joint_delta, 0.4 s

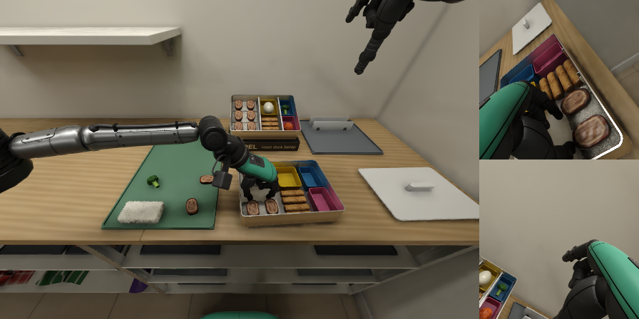R joints 143 70 -100 124 61 -68 62, 527 -221 362, 57 0 -82, 82 0 57, 72, tips 15 -12 123, 15 106 123, 6 44 74, -10 40 66, -21 40 59. L joints 100 34 -96 110 98 -48 -15, 409 -56 34, -1 -1 -100, -6 100 -1, 21, tips 16 -22 124, 15 -72 126, 6 -43 74, -10 -40 66, -21 -39 60. Torso joints 224. Base. Head 0 34. Camera 153 -1 400, 74 -1 -67, -1 -100 0

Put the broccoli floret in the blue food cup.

Rt500501500i501500500m500500500r500500500l500500500 L524500528503526464509499i500501499m500500500r500500500l500500500 B500500500 E500500
